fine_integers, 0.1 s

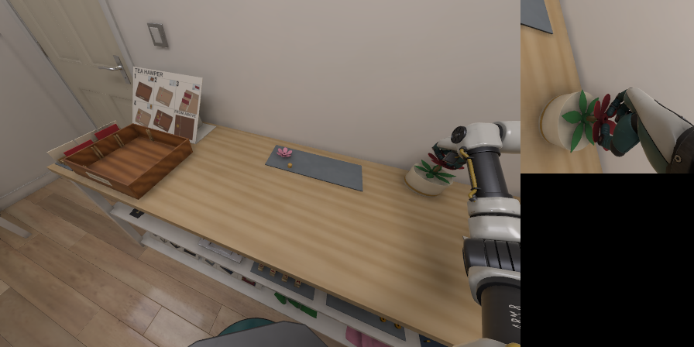R 506 -758 124, -1 -50 -86, 100 -5 2, 8, tips 17 30 107, 18 62 108, 6 44 67, -10 41 60, -22 41 55. Base. Camera 160 -22 506, 70 -14 -70, -17 -98 3
50583,-75821,12360,19775,18672,-5115,760,1736,3011,10697,1782,6183,10794,646,4358,6718,-987,4123,5989,-2183,4063,5474,0,0,0

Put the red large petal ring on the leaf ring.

50564,-75841,11645,19796,18623,-5065,477,1733,3125,10591,1816,5793,10625,646,4358,6730,-995,4119,5984,-2151,4065,5491,-16,-2,3
